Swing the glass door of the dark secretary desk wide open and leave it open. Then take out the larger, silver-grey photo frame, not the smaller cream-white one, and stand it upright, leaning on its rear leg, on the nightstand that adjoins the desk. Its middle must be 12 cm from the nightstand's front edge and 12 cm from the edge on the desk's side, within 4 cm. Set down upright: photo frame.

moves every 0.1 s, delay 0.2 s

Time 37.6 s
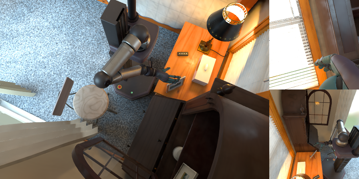C578 R570799345585544530549456425096t515488623i521606624m504606625r487606622l472605602e454736314

hold
hold
hold
hold
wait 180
done
